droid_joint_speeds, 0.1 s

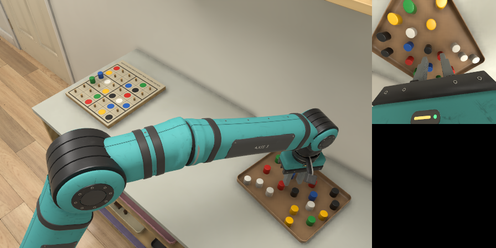R joints 4 25 83 0 72 -75, 890 -53 66, 0 1 -100, -95 32 0, 30. Camera 364 -394 886, 31 61 -73, 89 -45 0

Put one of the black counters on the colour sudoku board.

[0.01, 0.02, -0.01, 0.00, -0.02, -0.01, 0.73]
